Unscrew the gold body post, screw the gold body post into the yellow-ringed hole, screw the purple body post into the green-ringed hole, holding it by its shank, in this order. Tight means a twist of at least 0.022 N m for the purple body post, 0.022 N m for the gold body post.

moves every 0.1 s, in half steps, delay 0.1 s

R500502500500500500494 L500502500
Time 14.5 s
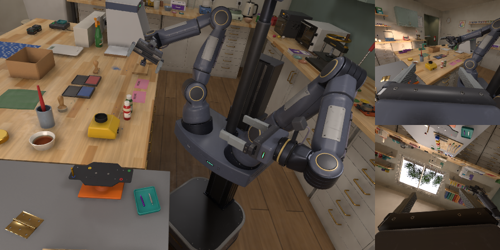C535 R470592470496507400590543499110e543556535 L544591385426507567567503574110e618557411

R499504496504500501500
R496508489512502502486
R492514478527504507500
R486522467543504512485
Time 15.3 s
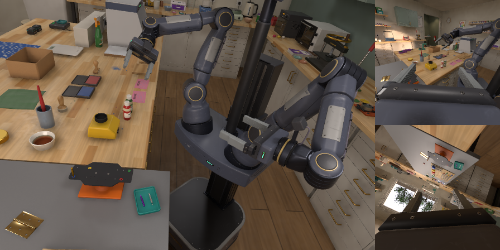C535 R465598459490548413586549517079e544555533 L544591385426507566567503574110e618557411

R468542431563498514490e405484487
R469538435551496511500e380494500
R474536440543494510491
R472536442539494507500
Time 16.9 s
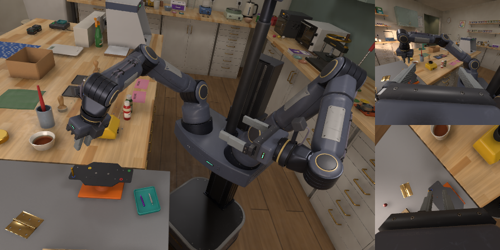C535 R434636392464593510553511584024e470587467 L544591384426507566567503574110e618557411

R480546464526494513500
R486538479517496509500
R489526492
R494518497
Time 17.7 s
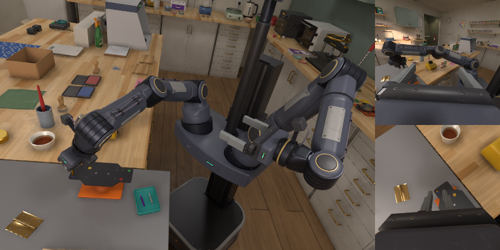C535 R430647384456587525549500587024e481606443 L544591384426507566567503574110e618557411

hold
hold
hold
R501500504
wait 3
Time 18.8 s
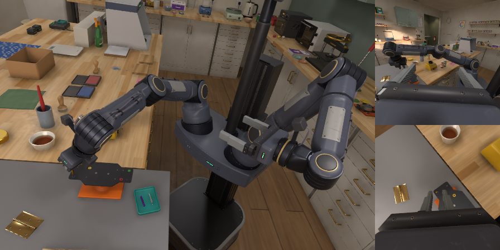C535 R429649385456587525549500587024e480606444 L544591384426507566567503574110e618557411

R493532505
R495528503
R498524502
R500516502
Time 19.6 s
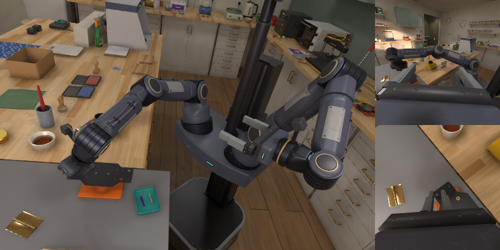C535 R428657386456587525549500587018e477608446 L544591384426507566567503574110e618557411

hold
hold
hold
hold
hold
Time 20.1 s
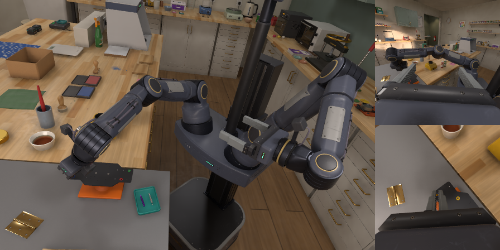C535 R428657386456586525549500587005e477607446 L544591384426507566567503574110e618557411

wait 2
R500502502500486500500
R500502502500472500500
R500502500500456500500e462464552
R500502500500444500500
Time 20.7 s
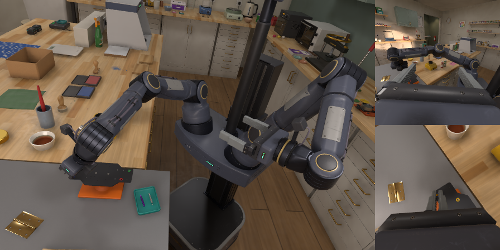C535 R428657385454586520540500592005e475604449 L544591384426507567567503574110e618557411

R500502500500438498500
R500502500500438498500
R500502500500438500500
R500502500500438500500
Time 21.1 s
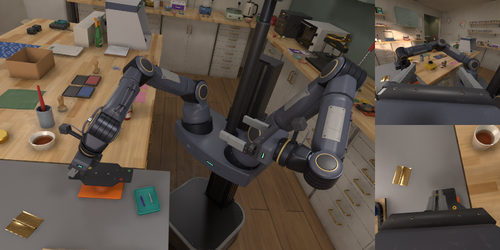C535 R428657385450587498496500600005e467596463 L544591384426507566567503574110e618557411

R500502500500438500500e470492555
R502502500502440500500
R502502500502440500500
R502502500500440500500
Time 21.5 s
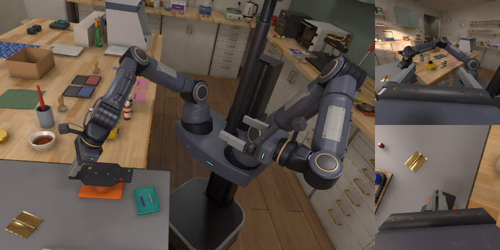C535 R428657385457587475450500587005e460593476 L544591385426507566567503574110e618557411

R502502500500438500500e469522545
R502502500500438500500
R502502500500438500500
R502502500502438500500
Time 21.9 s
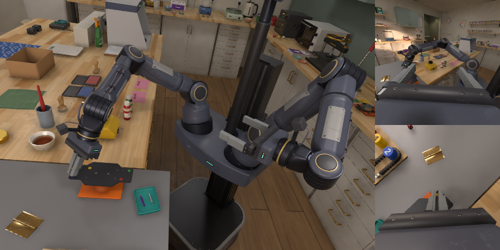C535 R428657384470587460420500560005e454597486 L544591385426507566567503574110e618557411

R502502500502438502500e475548516
R504502501500438502500
R504502501500438500500
R504502501500438500500
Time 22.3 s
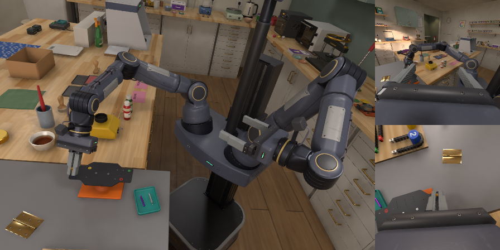C535 R428657384494587450401500512005e449606490 L544591385426507566567503574110e618557411

R504502503500438502500
R504502503500436502500
R504502503500438500500
R504502503500440500500
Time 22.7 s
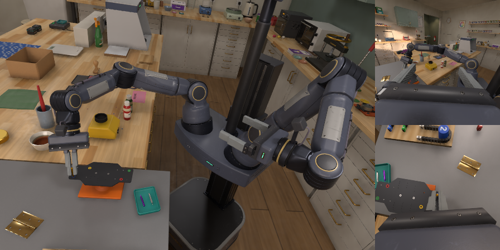C535 R429657384518587453406500465005e448615484 L544591384426507566567503574110e618557411

R502502502500452502500
R502502502500466502510
R502502502500482502500
R502502502500494500500
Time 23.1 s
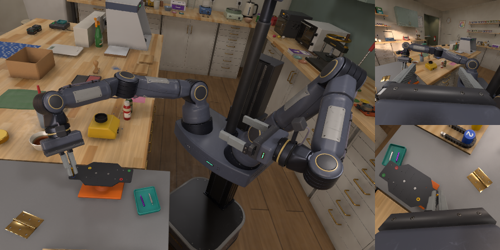C535 R429657384533587463425500434005e453618471 L544591385426507566567503574110e618557411

hold
hold
hold
hold
hold
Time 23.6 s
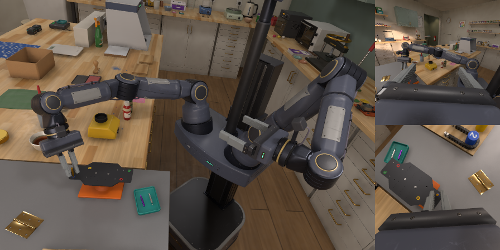C535 R429657384534587464427500432015e453619469 L544591385426507566567503574110e618557411

R502500500
hold
R502502500
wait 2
R500500502500518500500e484502532
R500500500500542500500
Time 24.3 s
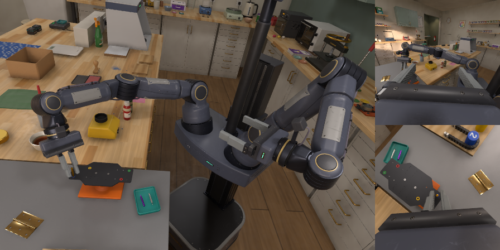C535 R429657384534587464427500432015e453619469 L544591384426507566567503574110e618557411

R498500502500566502500
R498500502500584502500
R498500502498592500500e492450564
R498500502498592498500
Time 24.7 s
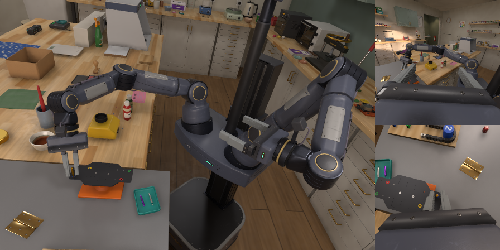C535 R429658384518587454407500463015e448613485 L544591384426507567567503574110e618557411

R500500502498592498500e521436510
R500498502500594500500
R500500502500594500500e539440462
R499500504498596500500
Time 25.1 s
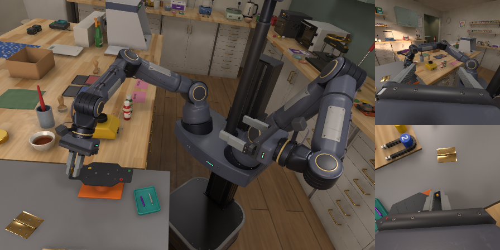C535 R428658384480587454408500539015e452600488 L544591385426507567567503574110e618557411

R497502506498594500500
R497498504500594500500e543490422
R499500504500596500500
R501502504500596500500
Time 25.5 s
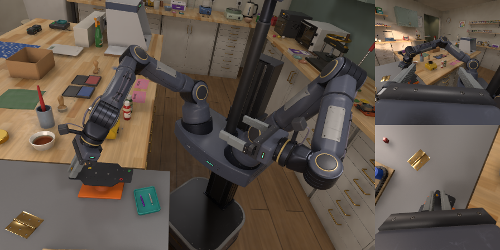C535 R427658384457586474447500585015e461593474 L544591385426507567567503574110e618557411

R501500504500594500500
R503502505500592500500
R503502505500572500500
R504502503500552500485
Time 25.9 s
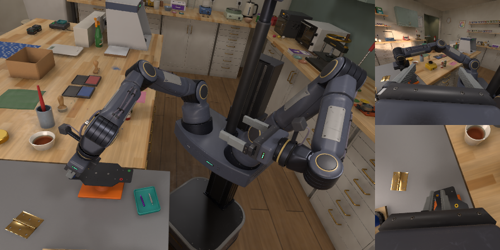C535 R427657385452587512524500597015e472600454 L544591384426507566567503574110e618557411

R501500504500528500500
hold
hold
hold
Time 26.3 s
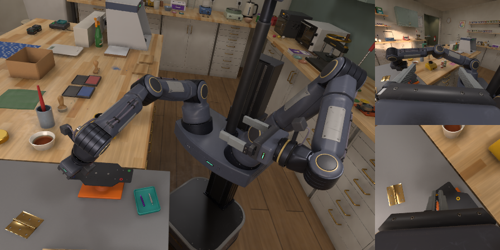C535 R428657385456587524548500588005e477607446 L544591384426507566567503574110e618557411

hold
R500502500500496500500
R500502500500480500500e479484527
R500502500498460500500
R498502500498436500500
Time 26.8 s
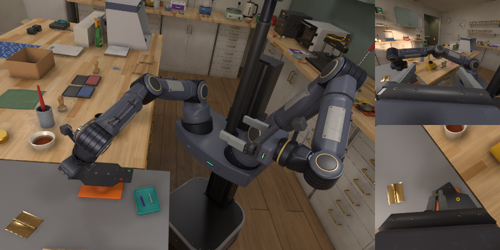C535 R428657385454586522542499591005e475605448 L544591384426507567567503574110e618557411

R498502498500418500500
R500502498500410500500e453460589
R500502498500408500500
R500502498500406500500
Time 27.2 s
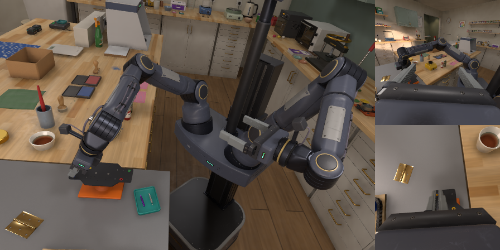C535 R428657385450587493487500599005e466594466 L544591385426507567567503574110e618557411

R502502498502408500500e455508577
R502502498502408500500
R502502498500406500500
R504502499500406500500
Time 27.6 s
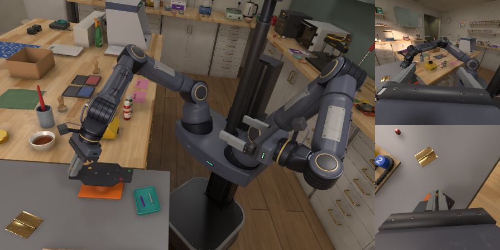C535 R428657384467587463426500567005e456595483 L544591385426507566567503574110e618557411

R504502499500408502500e463566526
R504502499500408502500
R504502501500408500500
R504502501500406500500
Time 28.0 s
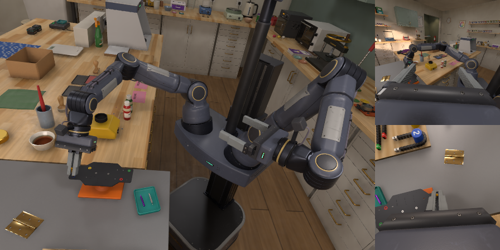C535 R428657384499587450400500503005e448608489 L544591385426507566567503574110e618557411

R504502501500412502500
R504502501498426502500
R502502500498446502510
R502502500500472502500
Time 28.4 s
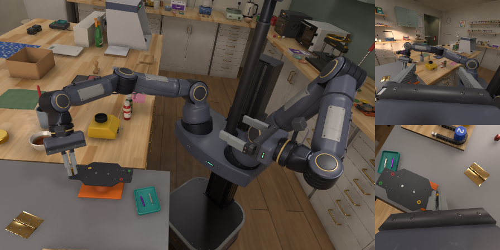C535 R429657384529587459418501443005e450617476 L543591384426507566567503574110e618557411

hold
hold
hold
hold
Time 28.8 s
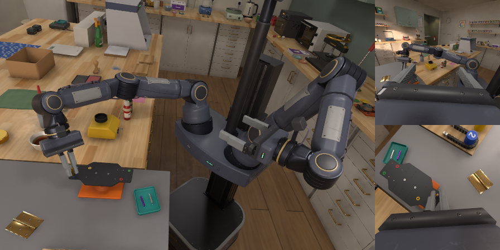C535 R429657384533587463426500433015e453618470 L544591385426507567567503574110e618557411

R502500502
hold
hold
R500500500500520500500e484502530
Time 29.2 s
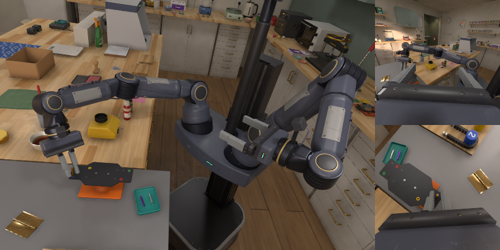C535 R429657384533587463426500433015e453618470 L544591384426507566567503574110e618557411

R500500500500542500500
R498500502500566500500
R498502502500584500500
R500500502498590500500e495448562
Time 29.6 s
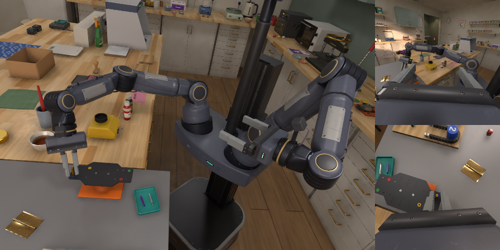C535 R429657384517587454406500465015e449616481 L544591385426507567567503574110e618557411

R500500502498590500500
R500500502498594500500
R500500502498592498500e533434484
R499500504500592498500
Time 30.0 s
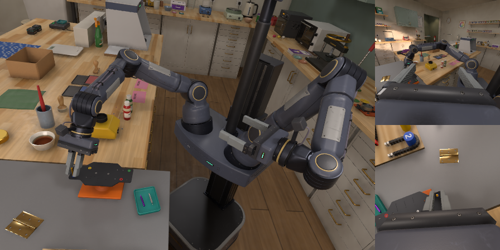C535 R428657384483587453406499533015e451602489 L544591385426507567567503574110e618557411

R497500504500592498500e543458445
R500498502500596500500
R499502504500594500500e542492424
R501500504500594500500
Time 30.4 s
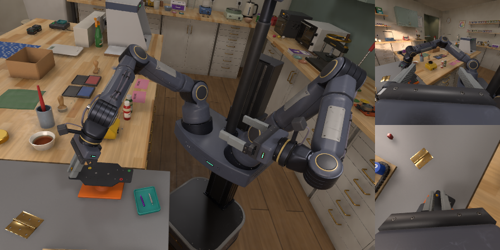C535 R427657384457587475449500586015e460593478 L544591385426507567567503574110e618557411

R499502506500594500500
R501500504500594500500
R503502505500590500500
R503502505500570502500
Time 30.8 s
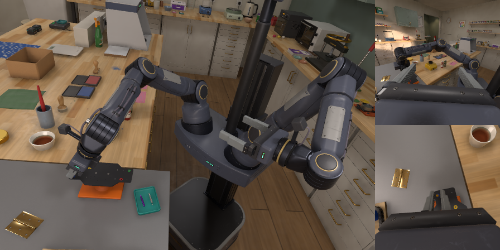C535 R427657385451587508516500599015e470597459 L544591384426507566567503574110e618557411

R504502503500552502485
R502500502500528500500
R502502502500508500500
R499500504
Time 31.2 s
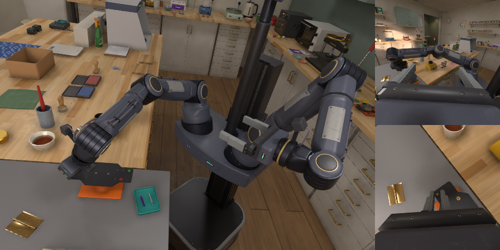C535 R428657385456587523547500588009e477606446 L544591384426507566567503574110e618557411

hold
R500502502500500500500
R500500502500496500500
R500500500500480500500e479484525
R500500500500460500500
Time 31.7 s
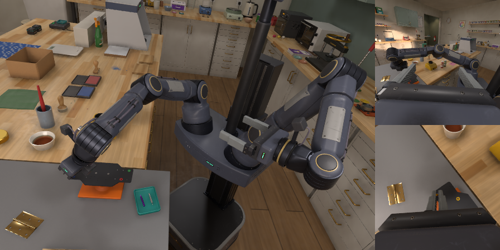C535 R428657385455586523545500589005e477606447 L544591384426507566567503574110e618557411

R498500500500436500500
R498500498500416500500
R498500498500410500500
R500500498500406500500e453472591
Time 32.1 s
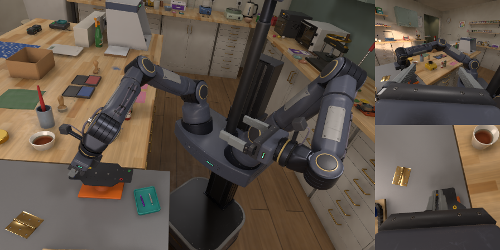C535 R428657385450587497494500600005e469596460 L544591385426507567567503574110e618557411

R500500498500408500500
R500502498500408500500
R502502498500408500500e455522569
R502502498500408502500
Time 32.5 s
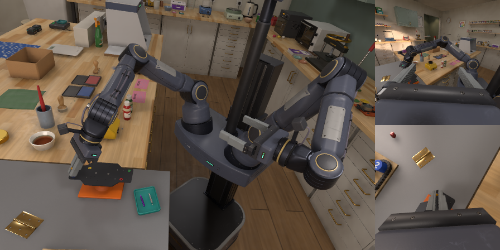C535 R428657384464587466432500573005e459592479 L544591385426507566567503574110e618557411

R502500498500406502500
R504500499500410500500e463566524
R504500499500408500500
R504500499500406502500
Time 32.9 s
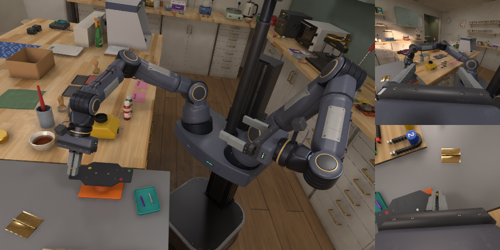C535 R428657384494587451401501513005e450603489 L544591384426507566567503574110e618557411

R504500499500406502500
R504500501498410502500e509552426
R504500501498426502500
R504500501498448502510
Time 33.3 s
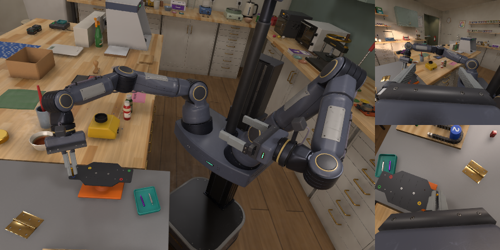C535 R429657384527587458415501447005e449616480 L543591384426507566567503574110e618557411

R502502500500472502500
hold
R502502500500500500500
hold
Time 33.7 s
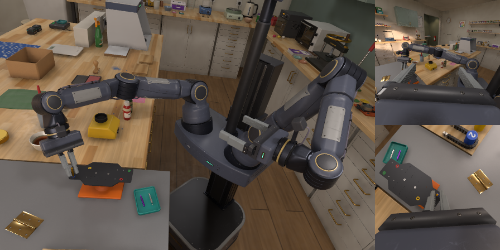C535 R429657384533587463426500433010e453618470 L544591385426507566567503574110e618557411

hold
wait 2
R500500502500518500500
R500500500500542500500
R498498502500566500500e471480580
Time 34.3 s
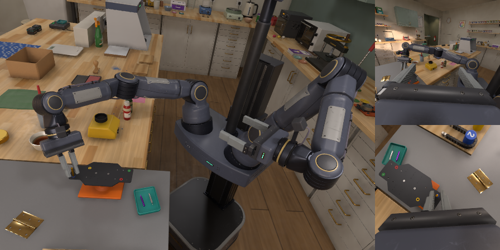C535 R429657384532587461422500437015e452618472 L544591384426507566567503574110e618557411

R498500502500582500500
R498500502498592500500
R500500502498594500500
R502500502500592500500e525430507
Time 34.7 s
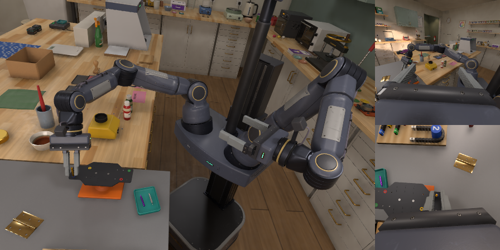C535 R428657384505587451401499490015e448610488 L544591385426507567567503574110e618557411

R500500502500594500500
R498500502498596498500
R500498502498594498500e543454445
R499500504500592500500
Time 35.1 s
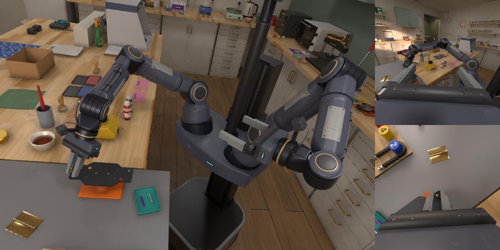C535 R428657384472587459417500556015e455595485 L544591385426507567567503574110e618557411

R499502506500592500500
R499500504500594500500e543508418
R501500504500594500500
R501502504500594500500
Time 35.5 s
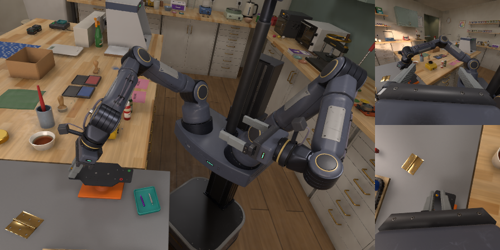C535 R427657385452587486472500596015e465592469 L544591385426507566567503574110e618557411

R501500504500590500500
R503502505500572500500
R504502503500552502485
R501502504500528502500
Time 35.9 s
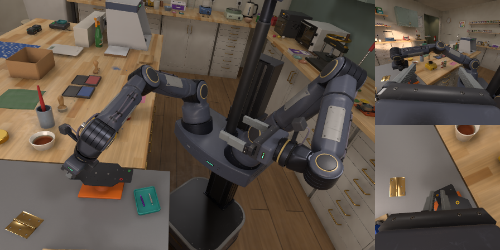C535 R427657385453587515530500595015e475602451 L544591384426507566567503574110e618557411

R502500502500510500500
R500500502
hold
hold
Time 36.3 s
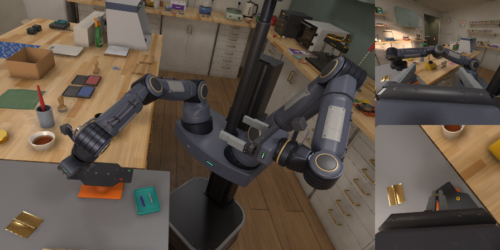C535 R428657385456587524548500588005e478606446 L544591384426507566567503574110e618557411

R500502500500496500500
R500502500500480500500e481482525
R500502500500460500500
R498502500498436500500
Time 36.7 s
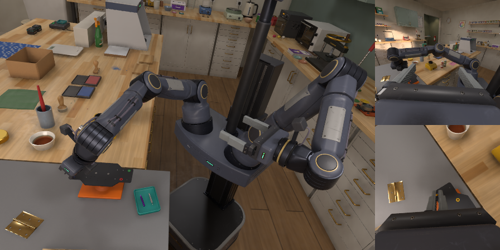C535 R428657385454586520538500592005e476604448 L544591384426507567567503574110e618557411

R498502498500416500500
R500502498500406500500e450458593
R500502498500406500500
R500502498500408500500
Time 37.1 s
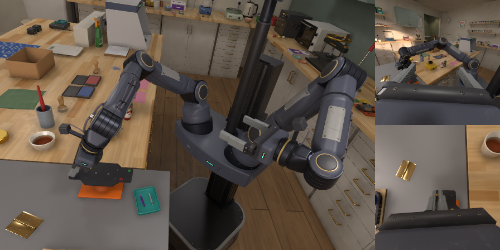C535 R428657385451586488476500597005e467593466 L544591385426507566567503574110e618557411

R502502498502410500500
R502502498500406500500e452522571
R502502498500408500500
R502502498500406500500
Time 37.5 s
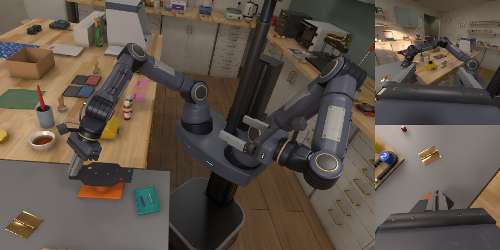C535 R428657384471587460420501560005e457593483 L544591385426507566567503574110e618557411

R504502499502408502500e461570525
R504502499500408502500
R504502501500408502500
R504502501500408502500
